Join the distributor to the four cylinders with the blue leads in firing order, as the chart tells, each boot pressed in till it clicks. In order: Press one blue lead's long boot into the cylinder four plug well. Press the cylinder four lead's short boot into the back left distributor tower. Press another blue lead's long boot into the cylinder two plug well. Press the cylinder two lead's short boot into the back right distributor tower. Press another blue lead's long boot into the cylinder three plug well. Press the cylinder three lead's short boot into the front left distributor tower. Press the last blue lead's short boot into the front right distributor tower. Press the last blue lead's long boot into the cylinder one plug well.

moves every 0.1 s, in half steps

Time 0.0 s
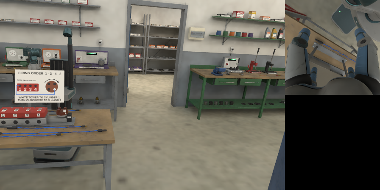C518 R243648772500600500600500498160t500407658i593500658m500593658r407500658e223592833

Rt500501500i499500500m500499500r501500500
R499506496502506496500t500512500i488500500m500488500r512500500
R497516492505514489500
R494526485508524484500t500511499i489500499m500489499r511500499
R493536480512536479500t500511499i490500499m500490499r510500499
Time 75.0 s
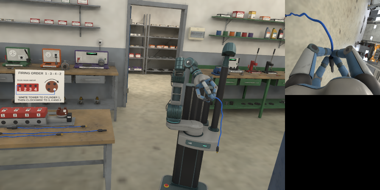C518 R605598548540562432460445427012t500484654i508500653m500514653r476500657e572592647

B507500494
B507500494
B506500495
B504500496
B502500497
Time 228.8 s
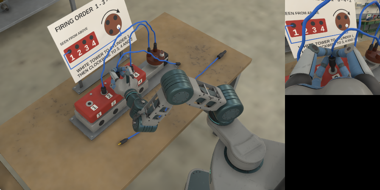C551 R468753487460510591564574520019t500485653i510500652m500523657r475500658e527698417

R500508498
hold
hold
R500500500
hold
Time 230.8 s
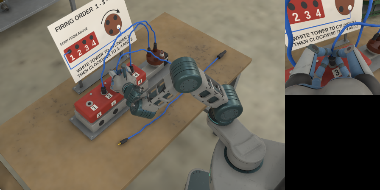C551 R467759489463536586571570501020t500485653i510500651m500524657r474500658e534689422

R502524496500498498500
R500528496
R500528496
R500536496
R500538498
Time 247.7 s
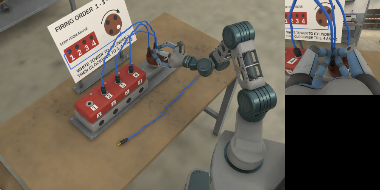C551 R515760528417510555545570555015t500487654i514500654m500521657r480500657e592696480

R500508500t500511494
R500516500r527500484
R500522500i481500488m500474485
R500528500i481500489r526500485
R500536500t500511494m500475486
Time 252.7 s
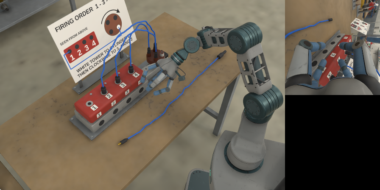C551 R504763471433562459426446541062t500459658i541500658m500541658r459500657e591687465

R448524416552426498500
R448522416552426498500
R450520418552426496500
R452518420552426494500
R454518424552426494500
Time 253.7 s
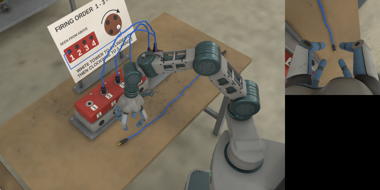C551 R481776432494599486469485406062t500459658i541500658m500540658r459500657e553689439

R480552458532460488500
R490552478520478494500
R494544494
R498526500
R500510500
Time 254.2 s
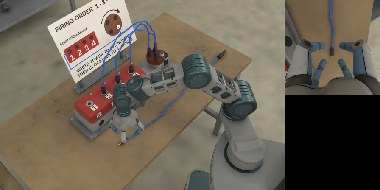C551 R478787427501600501487501401062t500459658i541500658m500540658r459500657e544694430

hold
hold
hold
hold
R500514502500502500500t500506500i494500500m500494500r506500500
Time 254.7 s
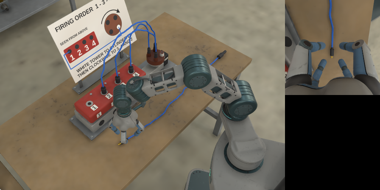C551 R478788426501600501487501401062t500459658i540500658m500540658r459500657e544694430

R500528504498504500500t500511500r510500500
R498540504498506500500t500505500i494500500m500494500r506500500
R498542504500506500500t500505500i494500500m500494500r505500500
R500540500t500503499i495500499m500495499r503500499
R500532500t500509497i488500496m500488496r512500496
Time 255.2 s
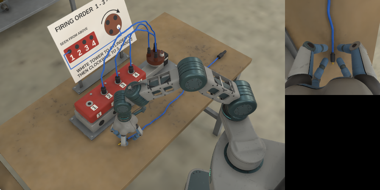C551 R478798427501600500483501401043t500469657i531500657m500531657r468500657e541698431

R500520500t500503499i495500498m500495498r504500499
R500512502t500505498i490500496m500490496r509500497
Rt500496502i505500502m500505502r496500502
hold
R500500500
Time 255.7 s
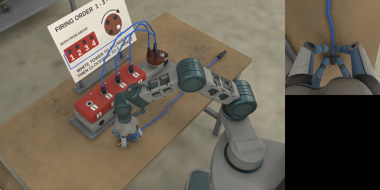C551 R478800427501600500483501401040t500470657i529500657m500529657r472500657e540699431

Ri503500501
hold
Rt500512500i489500500m500489500r511500500
hold
R500502500t500508500i489500500m500489500r511500500
Rt500509495i486500493m500486493r514500493
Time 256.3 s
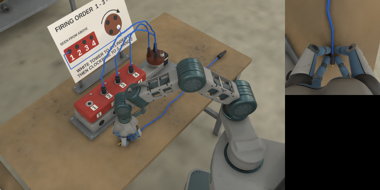C551 R478800427501600500483501401023t500480658i520500657m500523658r478500658e540699431

Rt500516490i475500484m500472483r527500483
Rt500518488i474500481m500468478r531500478
Rt500517490i475500483m500466478r534500478
Rt500519489i473500481m500464476r536500476
Rt500520488i471500479m500462473r538500473
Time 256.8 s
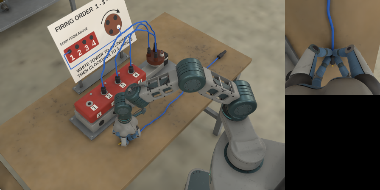C551 R478800427501600500483501401014t500486654i512500653m500520656r480500656e540699431

hold
Rm500462474r538500474
Rt500519489i472500480m500463475r537500475
Rt500518489i473500480
R500498500i474500481m500464476r536500476
R502482498t500517490i475500482m500465477r535500477
R504462500498504502500i475500483m500466478r534500478
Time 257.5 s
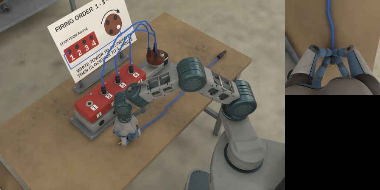C551 R478798427501600500483500401014t500487654i512500653m500520656r480500656e541698431

R510444514490518506500t500516490i476500483
R518434536482534512500t500516491m500467479r533500479e560470542
R530436562472550516500t500515491i477500483e582470562
R542446578464562518500i477500484m500468480r532500480e590472572
R546452586460570518500e592476570
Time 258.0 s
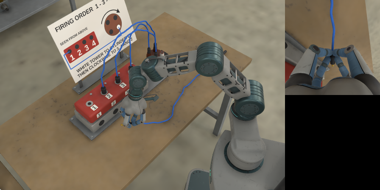C551 R485782440484597482447477418014t500487654i512500653m500520657r480500656e557690442

R548458588456574514500
R548460586454574512500t500514492i478500485
R548462586454572510500
R548468584452572508500r532500481
R548470582452572506500m500469481
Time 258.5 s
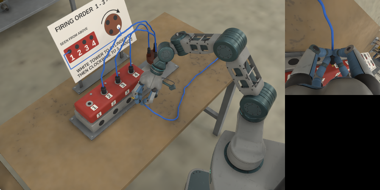C551 R496773462457583465416449482014t500487654i512500653m500520657r480500657e578687456

R548472580452570506500r531500481
R546472576450568506500
R544472576450568506500i479500486
R544474574450568506500m500470481r530500481
R544474572450568508500t500513493m500470482r530500482
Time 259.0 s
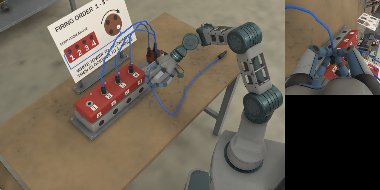C551 R508765482431565468431454556014t500487654i512500653m500520657r480500657e592687465

R544474570450568510500i480500487e558506514
R542474570450568512500
R542474568450566516500m500471482r529500482
R540474566450566520500t500512493i481500487m500471483r529500483
R540476566450566522500i481500488m500472483r528500483
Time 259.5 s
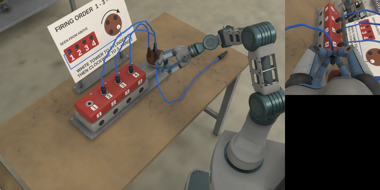C551 R518757501411544492484486598014t500487654i512500653m500520657r480500657e606687467

R542474564452564526500i482500488
R540476564452562528500t500511494m500472484r528500484
R538476564454562534500
R534478562456562538500
R526482560458560542500i482500489m500472484r527500484
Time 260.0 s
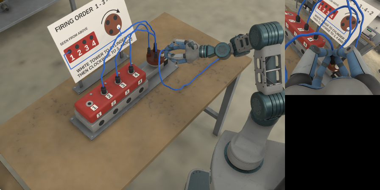C551 R528750519407521531536532588014t500487654i512500653m500521657r480500657e612686467

R514488560462558544500
R496498558466554546500i483500489m500473484e458522526
R482508552472550544500r526500485
R472518542478542538500t500510494m500473485
R470526536484532530500i484500490
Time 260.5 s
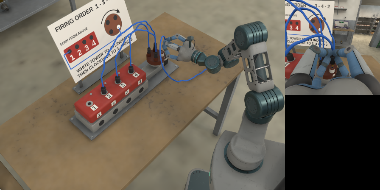C551 R526751533424502565548569554014t500487654i512500653m500521657r480500657e601692474

R476532524492518518500m500474485
R484534512t500510495r525500486
R492522502500502502500
hold
hold
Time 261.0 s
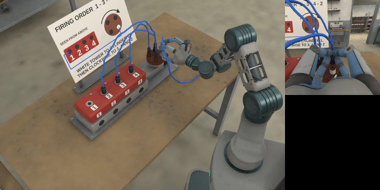C551 R524757536428500569547573550014t500488654i512500653m500521657r480500657e594699480

Rt500509495i485500491m500474486
Rm500475486r524500487
hold
Ri486500491
hold
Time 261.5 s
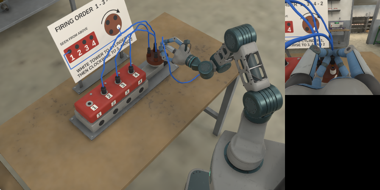C551 R523757536428500569547573550014t500488654i512500654m500521657r480500657e594699480

R500502498504500496500r523500487
R500504498506500496500m500475487
R500506498504500496500i486500492
R500508500
R500510500
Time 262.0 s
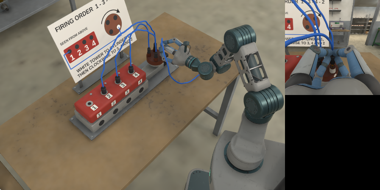C551 R523758536427500569549570552014t500488654i512500654m500521658r480500657e594700480

R500510500t500508496m500476487r523500488
R500510500
R500508500i487500492r522500488
hold
Rm500477488r522500489
Rt500507496i488500493r521500489
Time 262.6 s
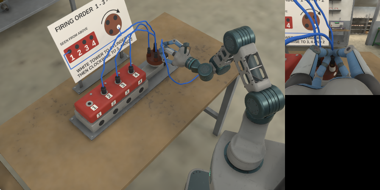C551 R523760536428500569549570552015t500487654i512500654m500521658r480500657e594703481

hold
Rm500478488
R498504498i489500494m500478489
R498510498
R500516500
R500520500
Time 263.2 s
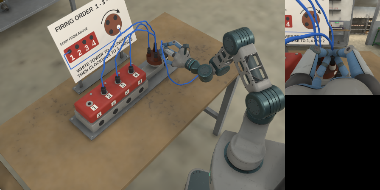C551 R523762536428499569549570552014t500488654i511500653m500521658r480500657e594704481

R500522500t500506497
R500532500r520500489
R500536500r520500490
R498534500i491500495
R498528500m500480490
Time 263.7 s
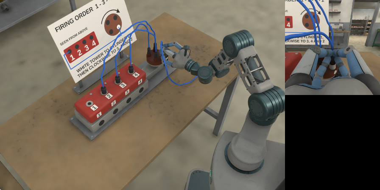C551 R524763536428497569547570553012t500489653i510500653m500520658r481500657e594708482

R498518500t500504498r518500491
R498508500i492500495
R498500500i492500496m500481490
R498494500r518500491
R498492500i493500496
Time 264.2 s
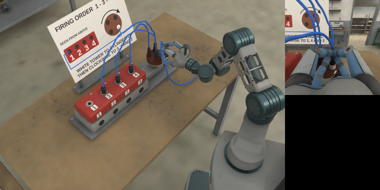C551 R524762536428500569549570552013t500489653i510500653m500521658r480500657e594705481

R498492500r518500491
Rt500503499m500481491
hold
Ri494500497r517500492
Rm500482491
Rt500502499i495500497r516500492
R498498500t500496501i501500500m500489494r510500495
R498502500500500500500t500482503i517500503m500505498r494500498
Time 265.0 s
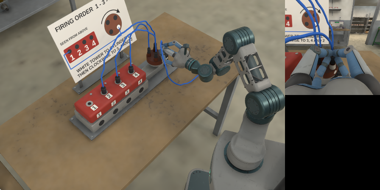C551 R524762535428500569549570552014t500489654i511500653m500522658r480500658e594704481

Rt500470504i530500504m500519499r480500500
Rt500473503i532500505m500521500r477500501
R502500500500498498500m500519500r481500501
R502496500498496496500i509500500m500509500r491500500
R504492500496494494500m500502500
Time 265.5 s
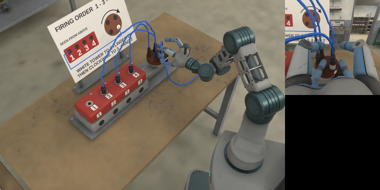C551 R524762536427501568550569552067t500457658i543500658m500544657r458500658e595703481

R504490496494492492500
R514488492490488490500
R524486488488484488500
R538486484486480482500
R552484480486476478500
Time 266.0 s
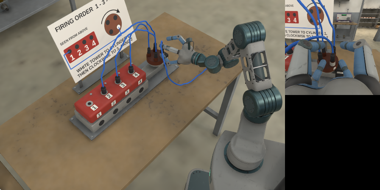C551 R528759533420515558550569552067t500457658i543500657m500543657r456500657e603692476

R568488480498474464500
R578494484516472450500
R584506500526466438500
R590520518530462430500
R596530536526460426500
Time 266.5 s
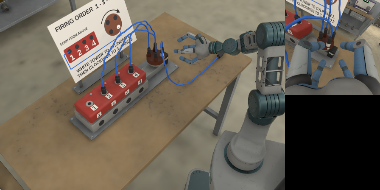C551 R548760531421546541558534574067t500457658i543500657m500543657r456500657e617681462

R596534546522458424500
R600538552514458422500
R602540554508458422500
R604542556500458424500e486526546
R602544558494460426500r501500500e478538560
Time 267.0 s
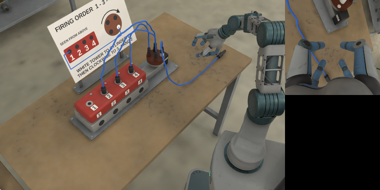C551 R575771543454586523532492594067t500457658i543500657m500543657r456500657e617684467

R604542558488462432500
R598536556482464438500
R580534548480472450500
R558538536482480464500
R534540522490488478500
